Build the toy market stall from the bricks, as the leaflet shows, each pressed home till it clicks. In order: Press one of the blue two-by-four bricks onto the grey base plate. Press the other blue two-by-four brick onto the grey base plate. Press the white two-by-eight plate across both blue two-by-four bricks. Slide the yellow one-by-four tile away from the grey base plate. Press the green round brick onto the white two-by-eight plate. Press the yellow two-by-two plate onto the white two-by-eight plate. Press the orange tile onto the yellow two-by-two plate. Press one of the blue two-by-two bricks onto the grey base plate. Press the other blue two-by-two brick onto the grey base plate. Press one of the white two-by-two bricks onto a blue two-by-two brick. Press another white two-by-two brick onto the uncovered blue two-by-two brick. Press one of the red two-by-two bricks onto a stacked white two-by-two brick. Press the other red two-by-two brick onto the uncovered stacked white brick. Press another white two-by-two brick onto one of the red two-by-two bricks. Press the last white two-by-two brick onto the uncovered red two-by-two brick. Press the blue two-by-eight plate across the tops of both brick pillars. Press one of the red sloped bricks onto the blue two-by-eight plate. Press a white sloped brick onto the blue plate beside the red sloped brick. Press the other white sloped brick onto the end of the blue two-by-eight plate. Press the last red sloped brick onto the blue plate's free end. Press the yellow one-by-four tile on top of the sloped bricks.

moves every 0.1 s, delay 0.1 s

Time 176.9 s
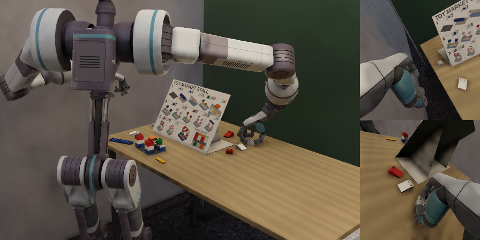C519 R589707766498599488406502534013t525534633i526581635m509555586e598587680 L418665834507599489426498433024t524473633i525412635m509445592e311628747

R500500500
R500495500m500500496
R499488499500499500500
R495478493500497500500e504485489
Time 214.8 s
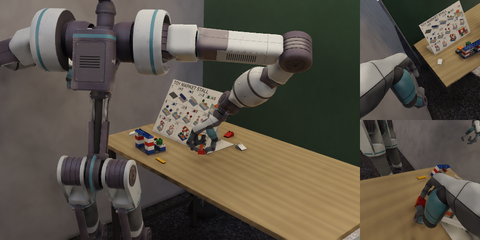C519 R522694708499599488403502525013t525534633i526581635m509556579e602571640 L375648805505599489417498444023t524472633i525412635m508445593e272597715

R472505483500501500500
R504510498500504500500
R535512514500506501500
R551512525500508501500
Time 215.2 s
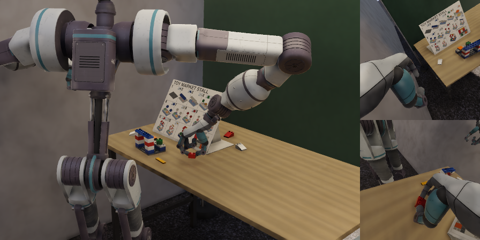C519 R517696704499599488404503528013t525534633i526581635m509556579e602572641 L374648805505599489417498444023t524472633i525412635m508445593e272597715

R546509529500509501500
R521497534500510500500 L500500500499500500500
R493485537500510499500
R470478533500510499500
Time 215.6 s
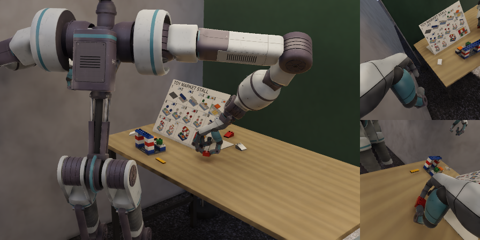C519 R530697717496599487409502541013t525534633i526581635m509556579e602571641 L375648804505599489417498444023t524472633i525412635m508445593e272597715

R457476524501510500500
R452475520501509500500e501504520
R451474519501509500500
R448472521500510500500
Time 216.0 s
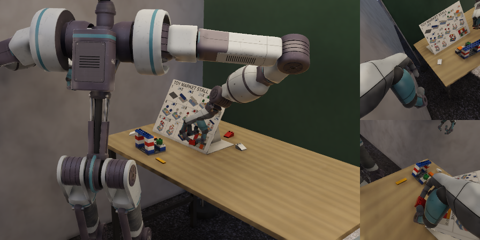C519 R514688727495599488415502553014t525534633i526581635m509556579e603574648 L375648804505599488417498444023t524472633i525412635m508445593e272597715

R448474520500510500500
R452476520500510500500 L499501501
R452475520501510501500
R452475519501510501500
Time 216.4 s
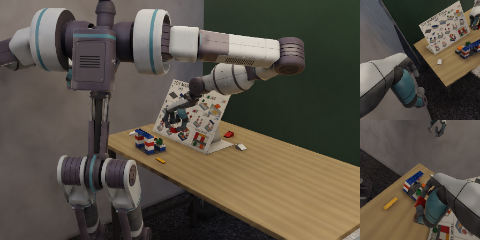C519 R492677736494599489424503564013t525534633i526581635m509556579e602578662 L374648805505599488417498444023t524472633i525412635m508445593e272597715

R451475519500510500500
R451476520500510500500e486519553
R451480520501510501500e482519555
R452495519501510501500
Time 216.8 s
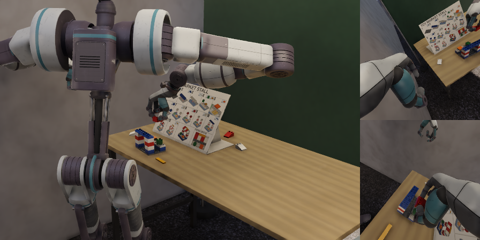C519 R474667743493599490432503574013t525534633i526581635m509556579e598587682 L375648804505599488417497444023t524472633i525412635m508445593e272597715

R457513516500510500500
R472529510500508500500
R488536504501505500500
R497531499
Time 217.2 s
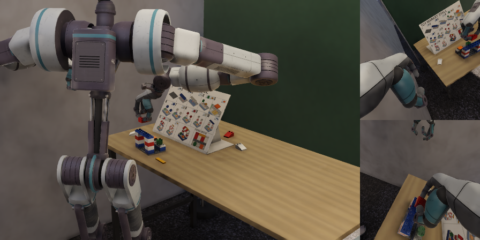C519 R456673750491599491444503582013t525534633i526581635m509556579e588600701 L374648805505599488417498444023t524472633i525412635m508445593e272597715

R501521498501501500500
R501510499
hold
R500501500
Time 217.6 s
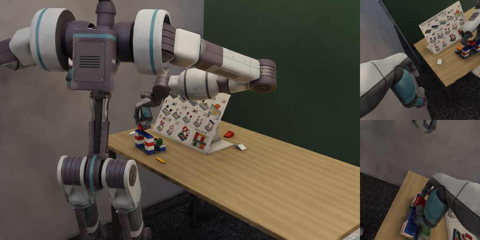C519 R456680750491599492445502583013t525534633i526581635m509556579e586606700 L375648804505599488417498444023t524472633i525412635m508445593e272597715

Ri502487494
hold
R501500500
hold
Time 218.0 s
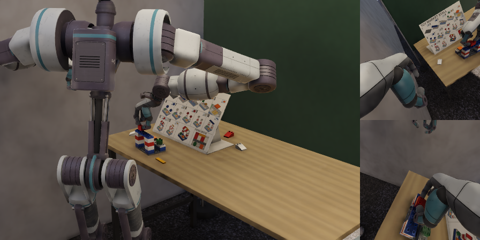C519 R456680750491599492445502583014t525534633i526580635m509556579e586606700 L375648805505599488417498444023t524472633i525412635m508445593e272597715

hold
hold
R500502500
R500503500501500500500
R500504499e500499500
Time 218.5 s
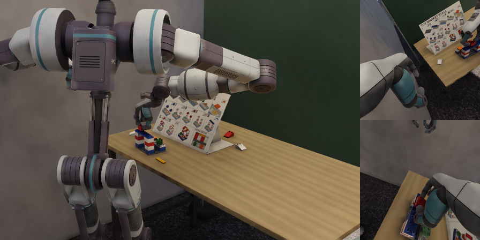C519 R456681750491599492445502583014t525534633i526580635m509556579e586606700 L375648805505599488417498444023t524472633i525412635m508445593e272597715

R500505499
R500505500
R500505500
R500504500
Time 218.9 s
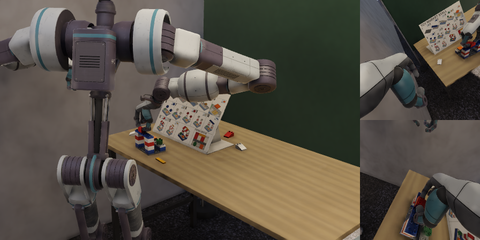C519 R456682750491599493445501583014t525534633i526580635m509556579e586606700 L375648805505599488417498444023t524472633i525412635m508445593e272597715

R500505500
R500506500
R500508500
R500509500
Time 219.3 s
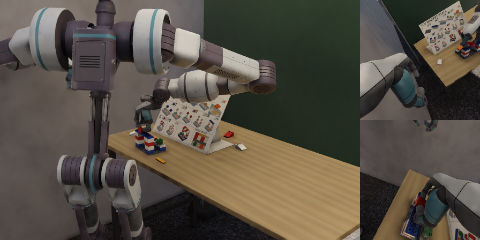C519 R456684750491599493445501583014t525534633i526580635m509556579e585607700 L375648804505599488417498444023t524472633i525412635m508445593e272597715

R501508500
R501508500
hold
hold
R500503500t500508497i501491497
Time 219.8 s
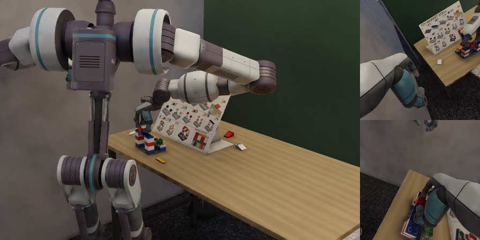C519 R456684750490599493445500583014t525534633i527581634m509556579e585607699 L375648804505599488417498444023t524472633i525412635m508445593e272597715

R500499500t500503499i500497499
R500498500t500499500i501500500
Ri500501500
R500499500t500499500
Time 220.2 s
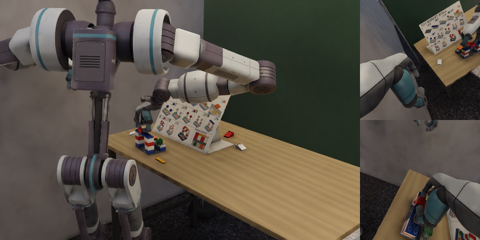C519 R456684750491599493445501583015t525533633i527582635m509556579e585607699 L375648805505599488417498444023t524472633i525412635m508445593e272597715

R500498500t500499499i500501499
R499493499500499500500t500496500i500502499
R500488497500498500500t500498500m500500501
R504484491500494500500i499502500m500499503
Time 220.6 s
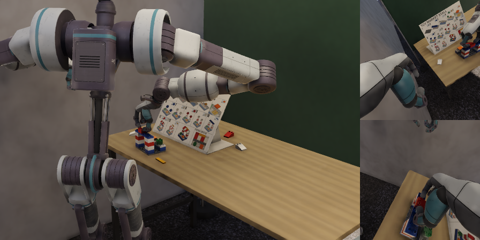C519 R456682750491599493444501583019t525530633i526584634m509556579e586607700 L375648805505599488417498444023t524472633i525412635m508445593e272597715

R510483485500489500500t500501500i499501501m500499508
R517490481499484500500m500498509
R520499481499481501500m500500509e516470484
R521506482499480501500e514471486
